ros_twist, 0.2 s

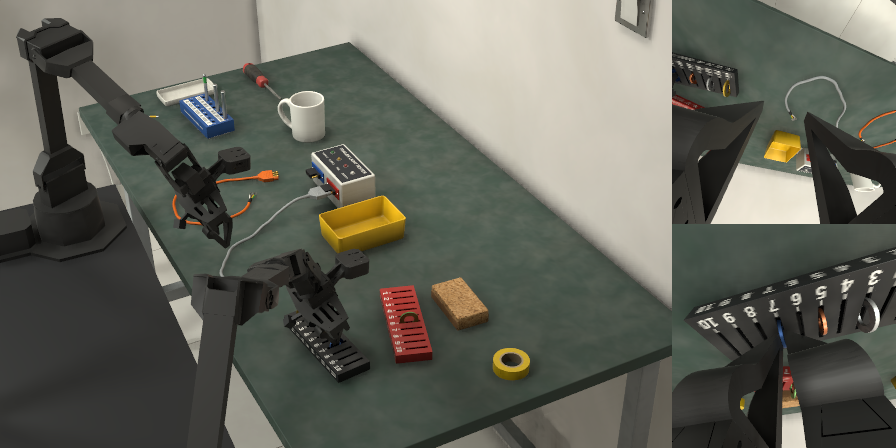R 421 -38 37, 35 6 -93, -16 99 0, 2. L 289 167 163, 35 5 -94, -15 99 0, 40. Camera -90 -1452 1292, 29 78 -56, 93 -37 -4

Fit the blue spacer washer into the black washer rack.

right_twist: {linear: {x: -0.001, y: -0.002, z: -0.001}, angular: {x: 0.01, y: 0.00, z: -0.01}}
right_gripper: {position: 0.016}
left_twist: {linear: {x: 0.000, y: 0.000, z: 0.000}, angular: {x: 0.00, y: 0.00, z: 0.00}}
left_gripper: {position: 0.040}
